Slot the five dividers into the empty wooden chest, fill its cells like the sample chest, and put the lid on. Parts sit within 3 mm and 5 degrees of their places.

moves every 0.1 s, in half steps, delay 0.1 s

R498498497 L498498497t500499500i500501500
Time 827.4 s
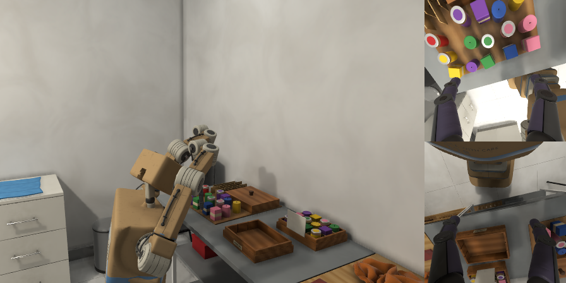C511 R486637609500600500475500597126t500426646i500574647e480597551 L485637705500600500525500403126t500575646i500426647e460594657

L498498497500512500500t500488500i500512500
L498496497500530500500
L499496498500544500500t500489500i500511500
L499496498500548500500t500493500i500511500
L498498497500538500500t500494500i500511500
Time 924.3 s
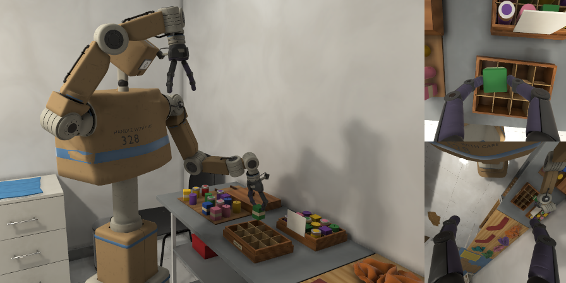C511 R474514559512599493549500587126t500426646i500574647e422476525 L557654631522596516556500417038t500527645i500473646e481605644

L516536477499518498500
L501532494
L496520501
L496508501
hold
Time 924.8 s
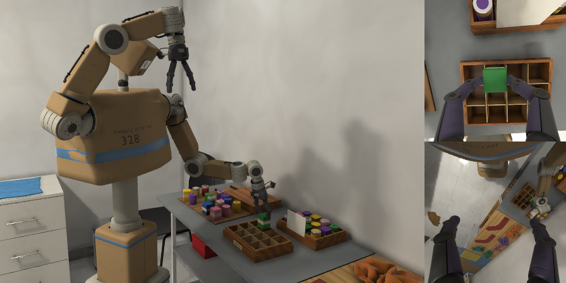C511 R474514559512599493549500587126t500426646i500574647e421476525 L561661627524596513547500412038t500527645i500473646e482605635

L497498499
hold
hold
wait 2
L497506499
L500520500
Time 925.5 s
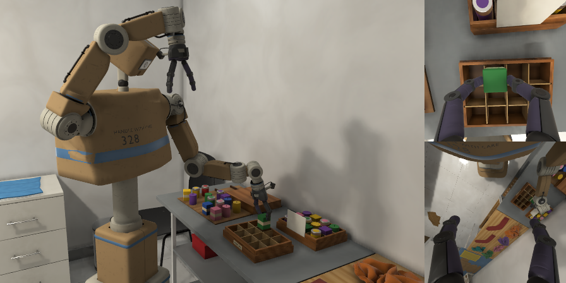C511 R474514559512599493549500587126t500426646i500574647e422476525 L561662627524596513547500412038t500527645i500473646e482605635

L500544500
L497558499
L494546499
L497520499e502500499
L497506499e502500503
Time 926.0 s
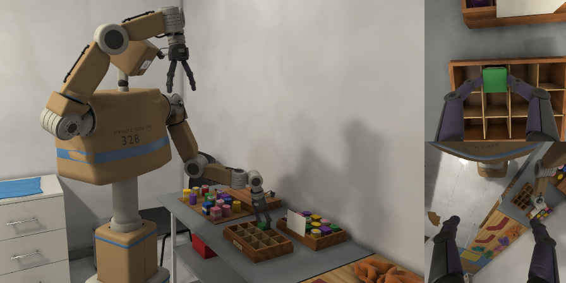C511 R474514559512599493549500587126t500426646i500574647e422476525 L561673627524596513547500412038t500527645i500473646e482605631

hold
hold
hold
Lt500489497i500517495
Lt500501500i500501500
Lt500502500i500498500
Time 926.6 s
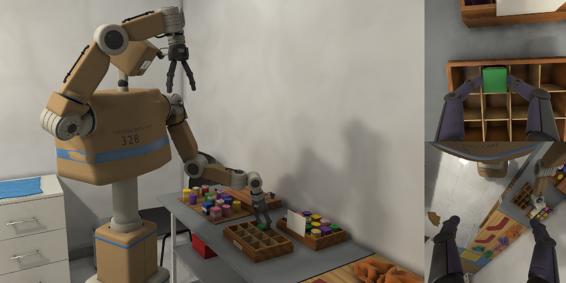C511 R474514559512599493549500587126t500426646i500574647e422476525 L562674627524596513547500412038t500527645i500473646e482605631

Lt500504500i500496500
Lt500505500i500495500
Lt500505500i500494500
Li500493501
Li500493501
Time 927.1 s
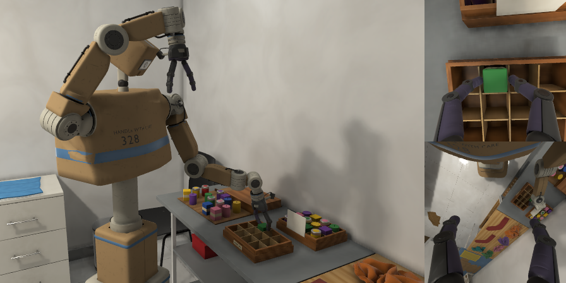C511 R474514559512599493549500587126t500426646i500574647e422476525 L562674627524596513547500412047t500533646i500470646e482605631

L496486501i500493501
L497466502i500493501
L490446507i500497501
L474438519499500503500i500501500
L453450538498498504500i500503500
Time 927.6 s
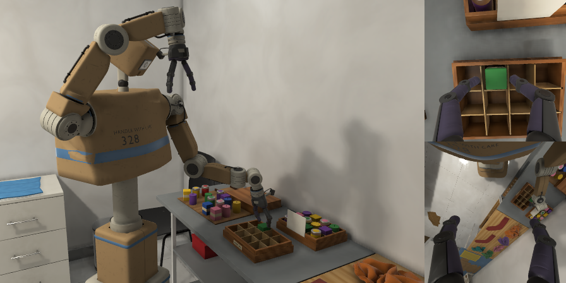C511 R474514559512599493549500587126t500426646i500574647e422476525 L561670627525596513547500412055t500535646i500463647e481606633

L434464556498496504500
L421480566499496506500
L418492571499496506500
L419498570497496507500
L418498571497496507500
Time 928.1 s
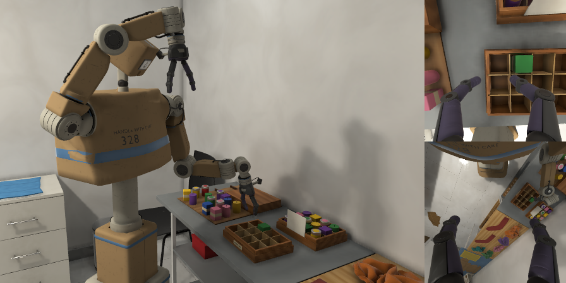C511 R474514559512599493549500587126t500426646i500574647e422476525 L545661641521597511549499413053t500535646i500465647e467609643

L420496567499496506500
L416498570499496506500
L420498567499496506500
L418498571499496506500
L421500569499496506500
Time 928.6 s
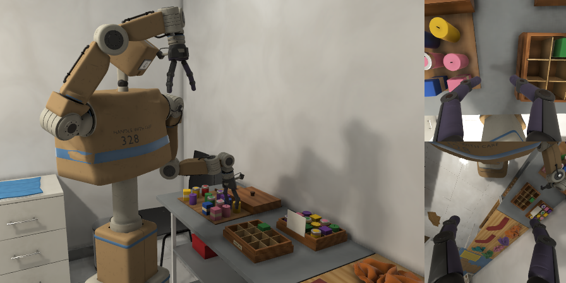C511 R474514559512599493549500587126t500426646i500574647e422476525 L526661658517598509552499414053t500535646i500466647e450610641

L421508569499496506500
L433518559
L456526539499498503500
L476528518
L488522508
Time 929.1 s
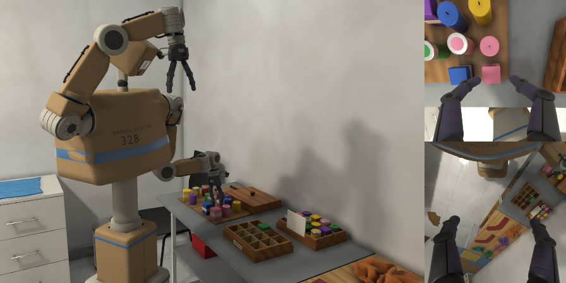C511 R474514559512599493549500587126t500426646i500574647e422476525 L507665675513599507554499416053t500535646i500466647e446610631

L496512501501500502500
hold
hold
hold
hold
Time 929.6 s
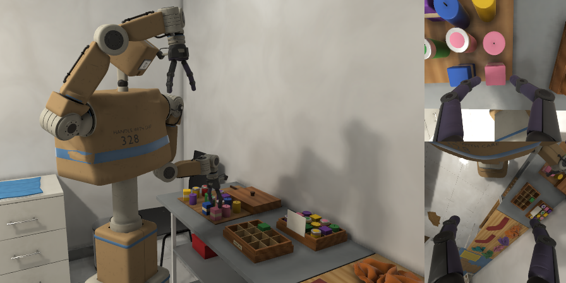C511 R474514559512599493549500587126t500426646i500574647e422476525 L506668676511599507554500416053t500535646i500466647e447610629

L497510499
L497524499
L497528499
L499522498
L497510499
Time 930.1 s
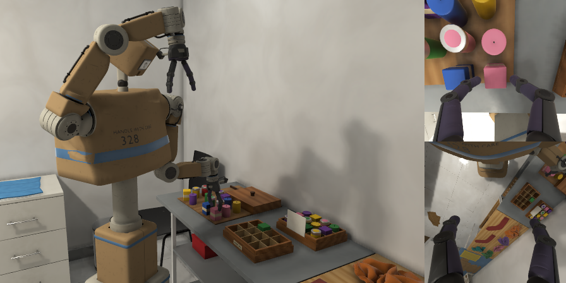C511 R474514559512599493549500587126t500426646i500574647e422476525 L506673676511599507554500416053t500535646i500466647e449610627

L497502499
hold
hold
Lt500496501i500505500
hold
Lt500495501i500505500
